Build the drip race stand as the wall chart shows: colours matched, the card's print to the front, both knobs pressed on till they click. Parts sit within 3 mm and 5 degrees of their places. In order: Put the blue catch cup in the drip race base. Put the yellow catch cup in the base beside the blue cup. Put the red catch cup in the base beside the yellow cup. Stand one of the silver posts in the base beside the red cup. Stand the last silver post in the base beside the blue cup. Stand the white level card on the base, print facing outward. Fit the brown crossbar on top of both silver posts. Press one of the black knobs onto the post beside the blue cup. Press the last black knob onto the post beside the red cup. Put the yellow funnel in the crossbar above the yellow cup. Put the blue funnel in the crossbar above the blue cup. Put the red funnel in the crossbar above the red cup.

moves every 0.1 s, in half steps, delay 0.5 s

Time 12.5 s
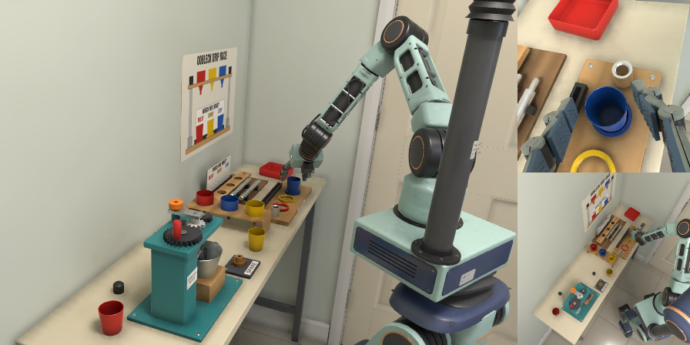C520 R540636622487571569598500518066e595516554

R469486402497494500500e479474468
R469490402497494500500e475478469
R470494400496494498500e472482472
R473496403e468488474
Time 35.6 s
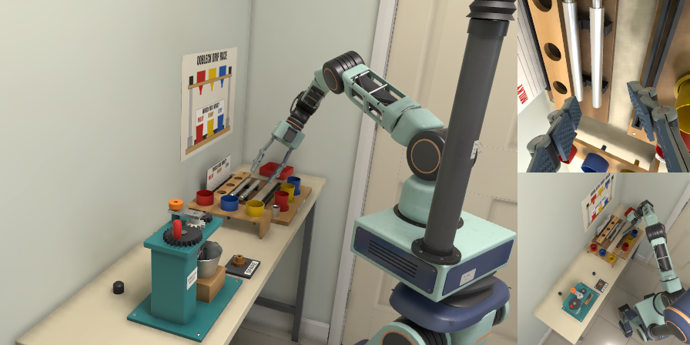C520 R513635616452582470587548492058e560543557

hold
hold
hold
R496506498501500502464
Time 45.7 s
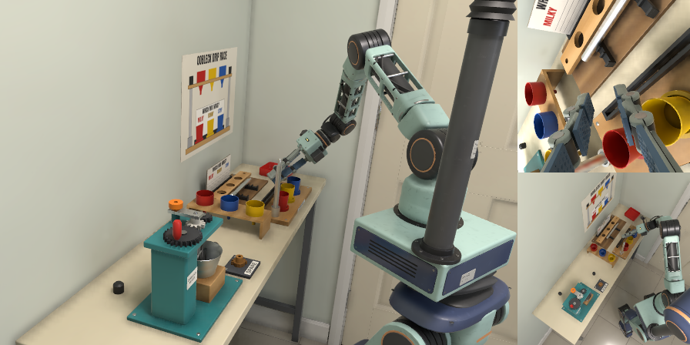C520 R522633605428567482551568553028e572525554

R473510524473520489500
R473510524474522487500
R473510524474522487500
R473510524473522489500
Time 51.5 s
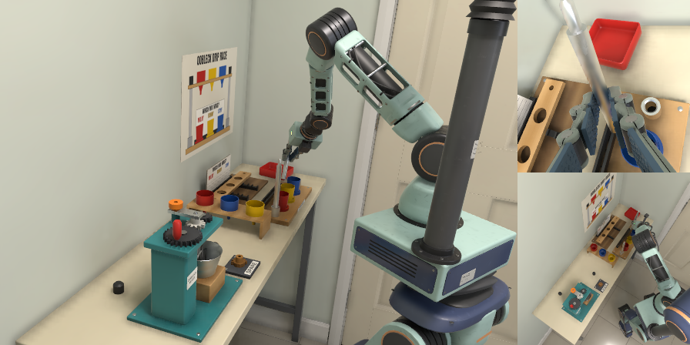C520 R536624632476567570597514519015e543514522

hold
R502502499500500500500
hold
R500502500
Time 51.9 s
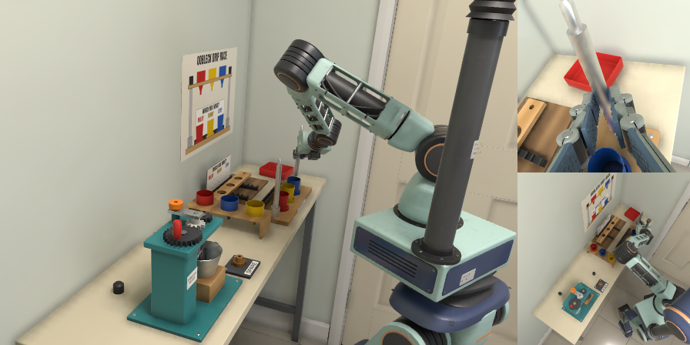C520 R545622633482552583598502520015e526533512

R497508500499500498500
R497512500
R499512498
R502512499
R500514500
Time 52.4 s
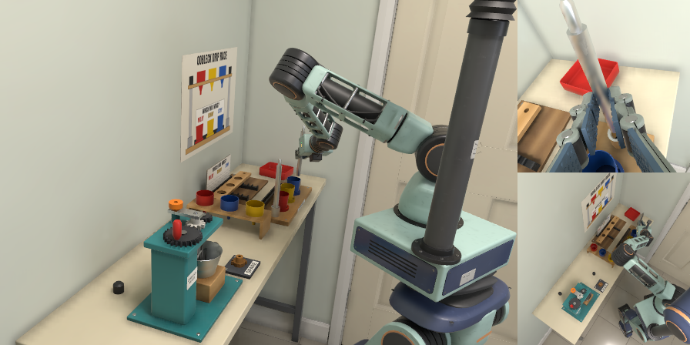C520 R546623633483550585598500519015e523537511

R500520500500498500500
R500530500
R500538500
R500528500
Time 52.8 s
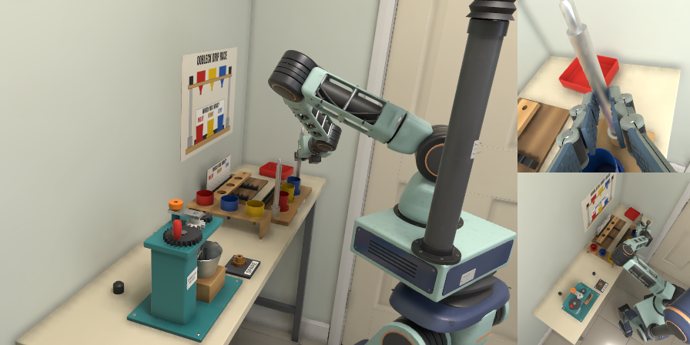C520 R546625633484551585598500519015e522539511

R500516500
hold
hold
R502502499499500498513
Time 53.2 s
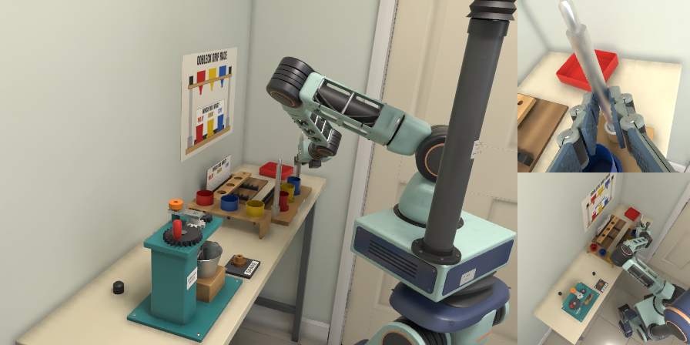C520 R546631633483551584598500520015e521545513

hold
hold
hold
hold
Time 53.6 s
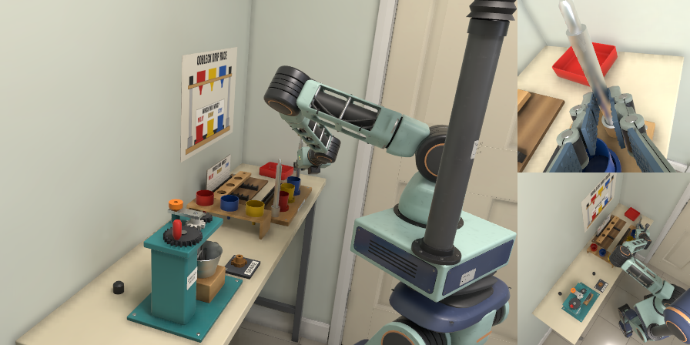C520 R546634633483551585598500520015e521547513

hold
hold
hold
hold
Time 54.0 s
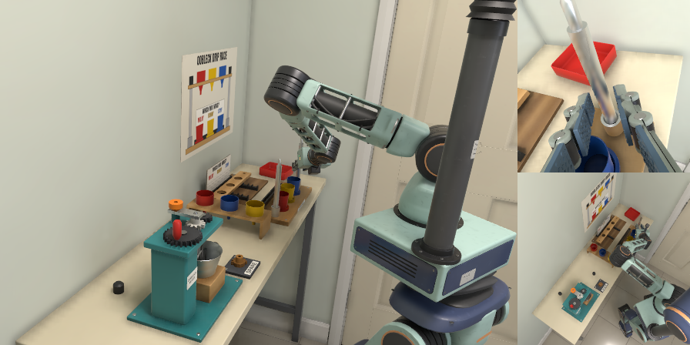C520 R546634633483551584598499520028e521547513

hold
R502488480
R500476462500502500500
R476470461497508503500
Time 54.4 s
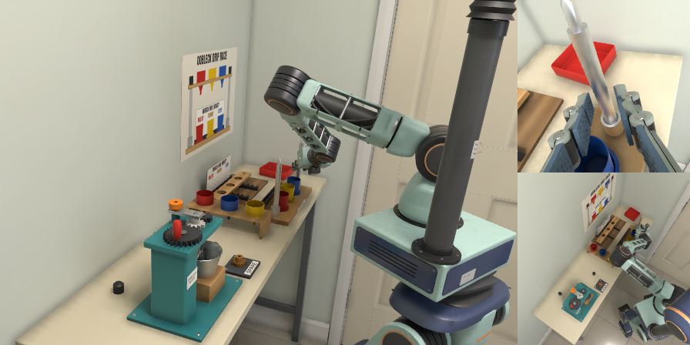C520 R546634633483551584598499520028e521547513

R446476472493514504500
R418480482490518503500
R401482490488520505500
R395486495487522506500
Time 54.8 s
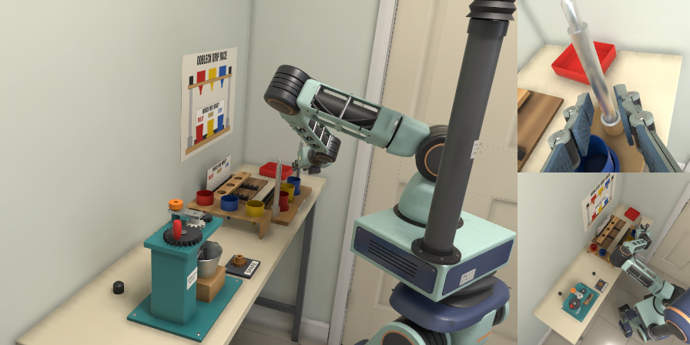C520 R546632630483551584598499520028e520544509

R399490497488522505500
R394492496488522505500
R397496497485520504500
R399496500487520506500
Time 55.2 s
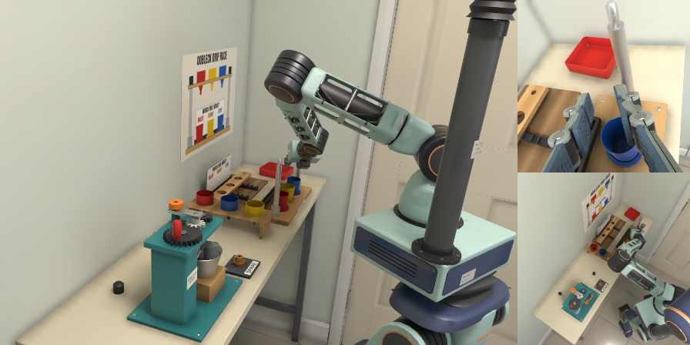C520 R536627625490555583599502511028e520536500

R399496500488522505500e494532531
R394500496488522505500e489550537
R398502498487520506500e494558546
R416500499489516506500
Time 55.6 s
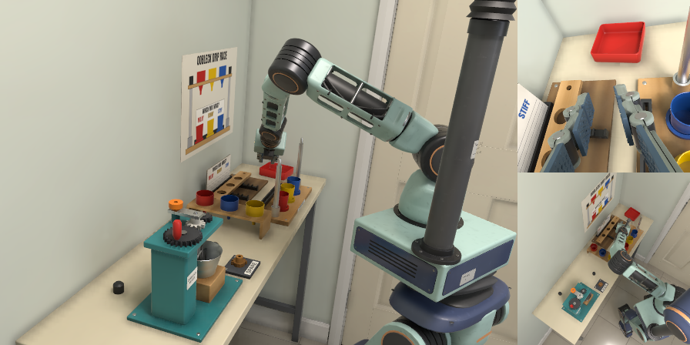C520 R509624624502563578599506492028e522531499

R438500499493510504500
R466498499497504503500
R490500500
R497500500
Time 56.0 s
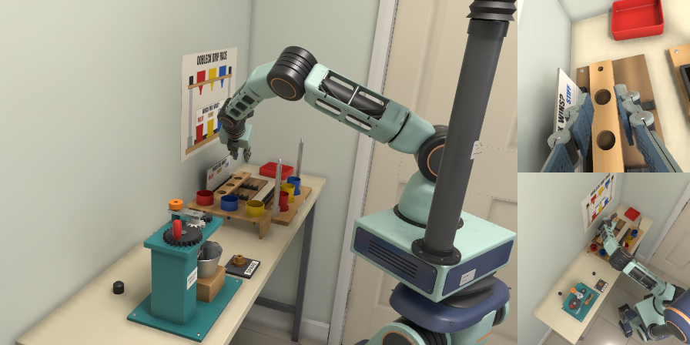C520 R490624623512569571597508477028e521537505

hold
R498500501500500500500
hold
R500500500
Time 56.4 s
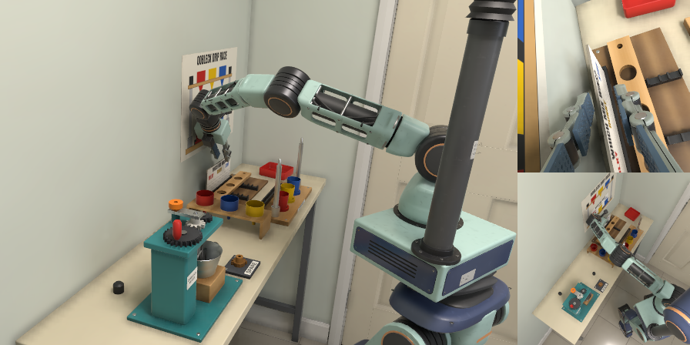C520 R476624623516574565594508467028e521548514

R501502502
R505516509
R509530521500498500500
R507536525
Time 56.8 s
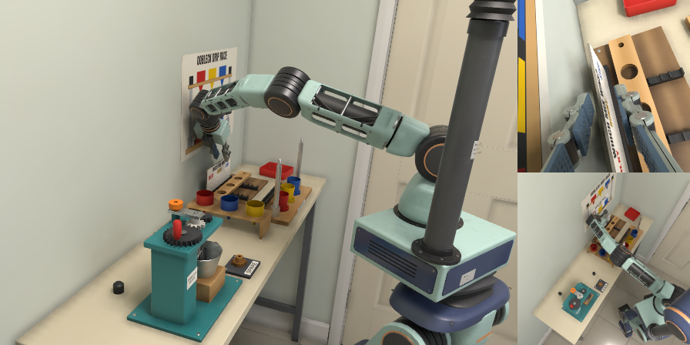C520 R476624623516574565594509467028e521548514

R506530523
R503522516
R502514512
hold
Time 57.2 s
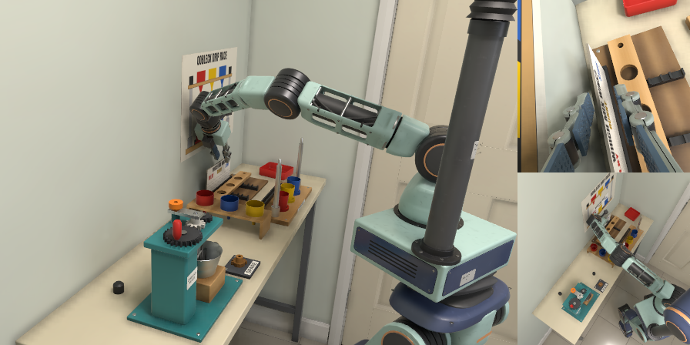C520 R477627625516574565594509468028e521550516

hold
hold
hold
R500500500500500500472
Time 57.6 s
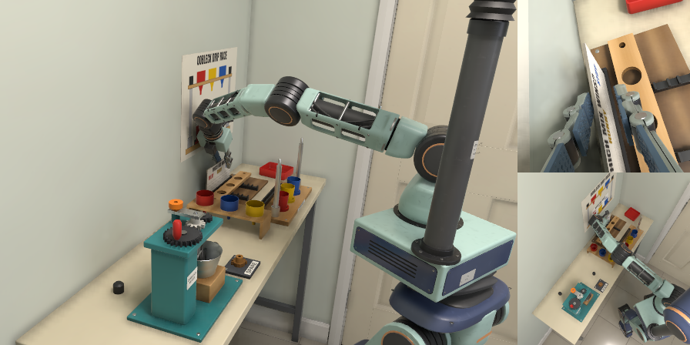C520 R478632629516574566594509468028e522554519

hold
hold
hold
hold
hold
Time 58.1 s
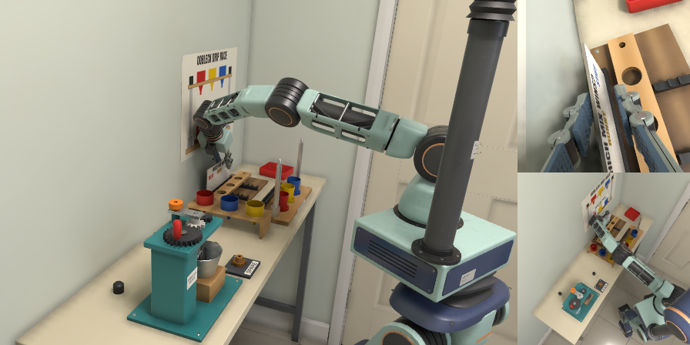C520 R478633629515574566594509468028e522555520

R500496500
R503476500
R509454498
R527448488
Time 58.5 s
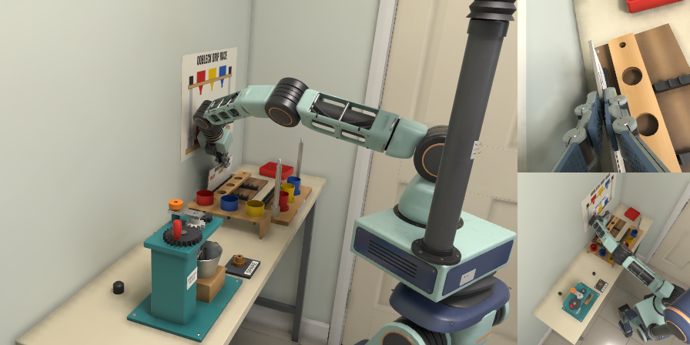C520 R478633629515574566594509468004e522555520

R547458482499500498500
R571474476498502494500
R588488472498502494500
R597498467498500494500e508440452
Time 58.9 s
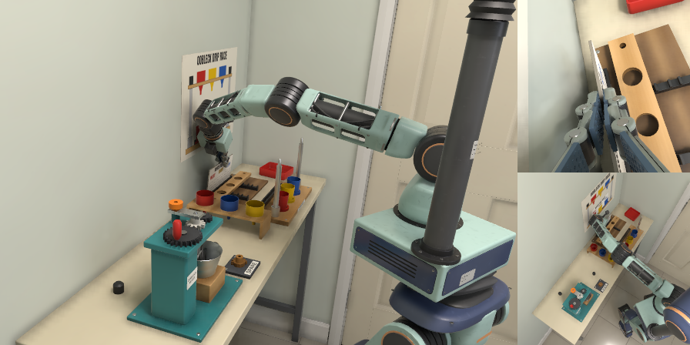C520 R478631629515574566594509468003e522554519

R600502465498500494500
R600506465496502493500
R596506468496502493500
R579506474498502494500
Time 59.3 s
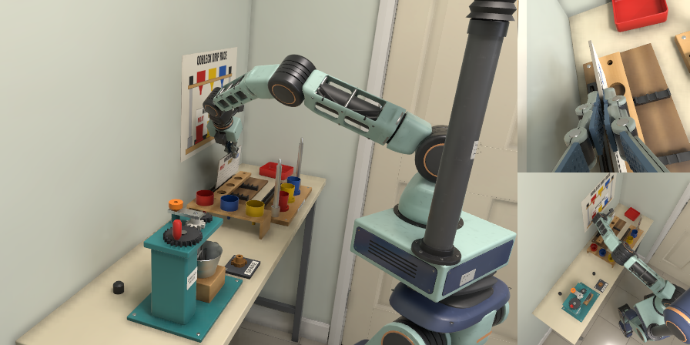C520 R488622626516574565594507468003e523539513

R559504480
R532502489
R510500497499502498500
hold
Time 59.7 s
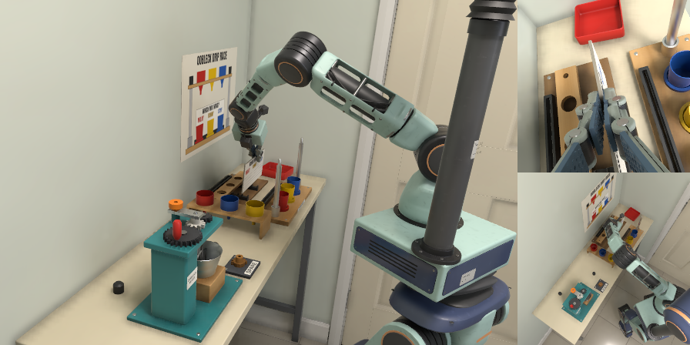C520 R511622618519574564595503469003e526525502

hold
R500510500
R498520501
R498518501
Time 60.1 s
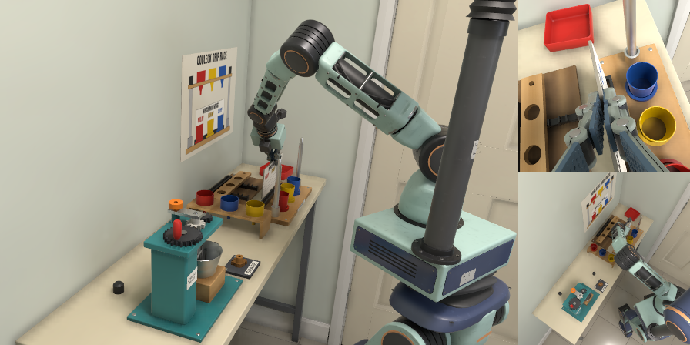C520 R522623614520574564595501468003e528521500

R499512498
R499512498500498500500
R500516500
R501520502
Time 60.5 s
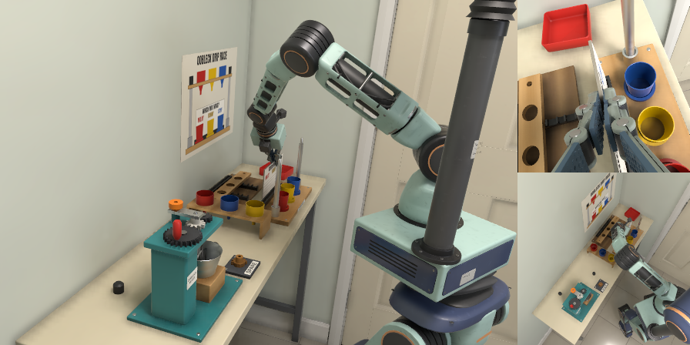C520 R522624614522575563595500467003e527522500

R500520500
hold
R500502500
hold
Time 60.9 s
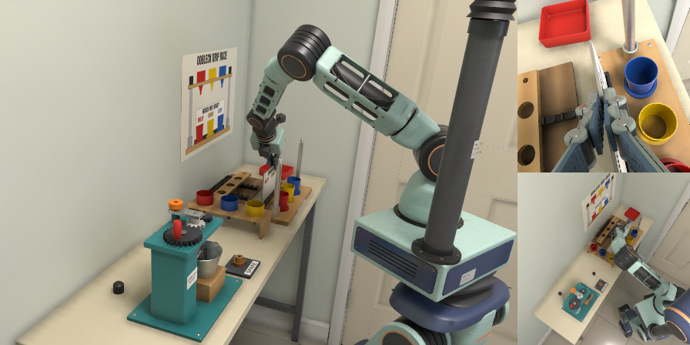C520 R522627614521575563595500468003e526524501

hold
R500502500500500500510
hold
hold
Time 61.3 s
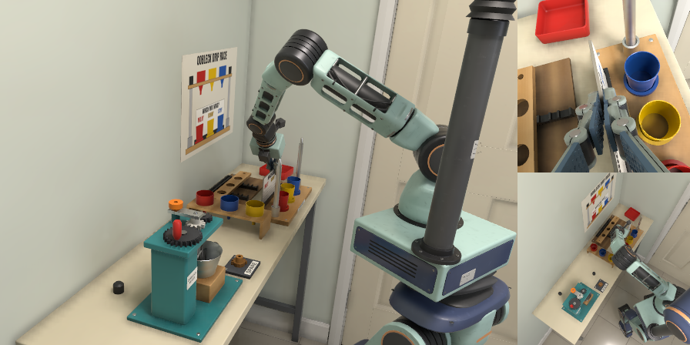C520 R522631614521574563595500468003e525527502

hold
hold
R500500500500500500493
hold
hold
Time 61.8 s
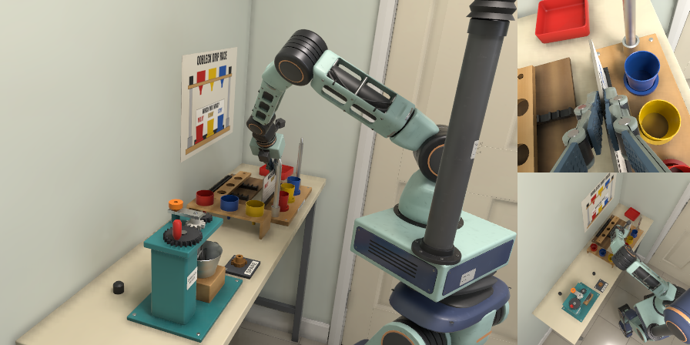C520 R522631614521574563595500468011e525527502

hold
hold
R500500500500500500540
R500500500500500500540
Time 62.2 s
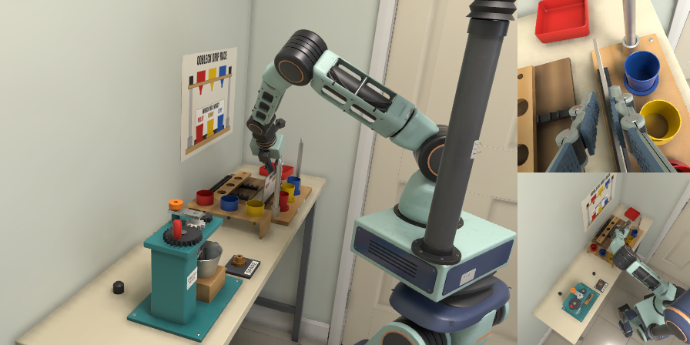C520 R522631614521574563595500468011e525527502

R500500500500500500540
R500500500500500500534
hold
hold
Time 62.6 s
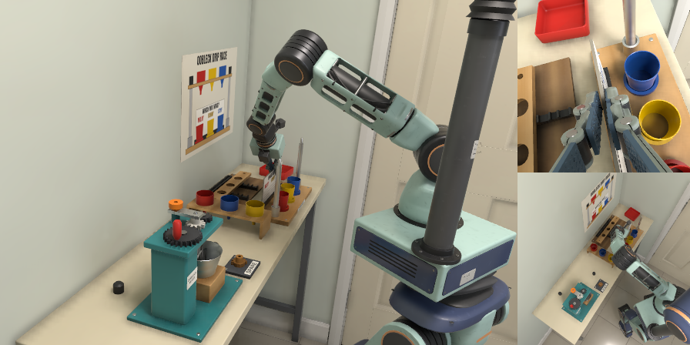C520 R522631614521574563595500468008e525527502

hold
hold
R496470493
R491440486
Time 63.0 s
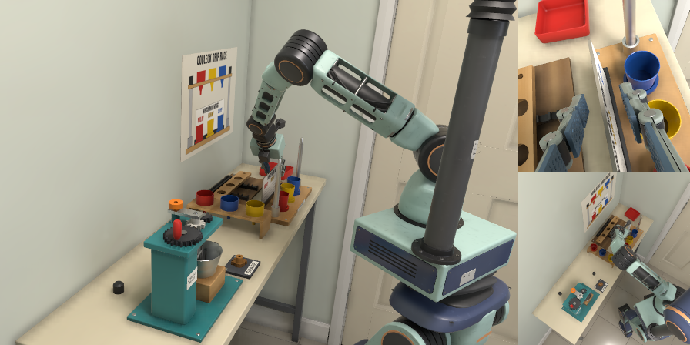C520 R522631614521574563595500468054e525527502

R483430488e514468473
R469446494502502499500e504486479
R447480502504502499500e488516492
R430514506504500499500e473546502
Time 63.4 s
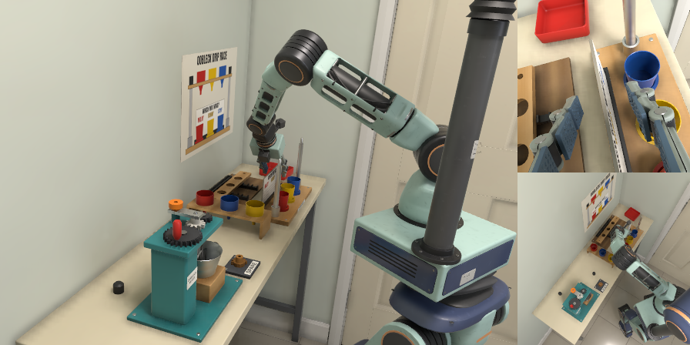C520 R522631614521574563595500468054e526525501

R415542507503500497500
R410556507506500498500
R413562507
R414562506504500499500
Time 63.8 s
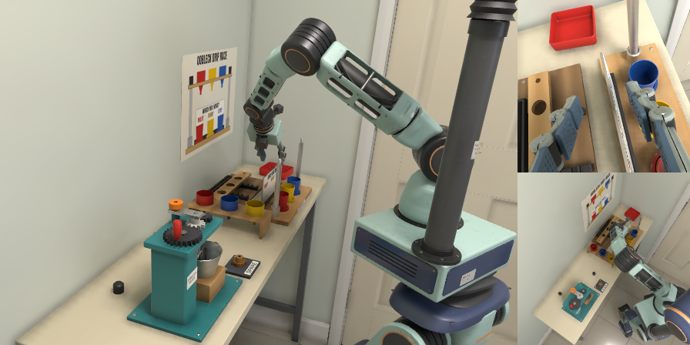C520 R518618612521574564595500468054e528521497

R431552504504500499500
R448540503
R471520503
R491506502501498502500
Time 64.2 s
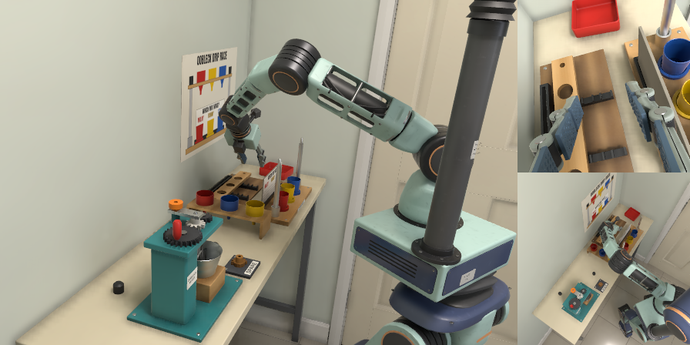C520 R501625613523572566594500467054e521534498

hold
hold
hold
hold
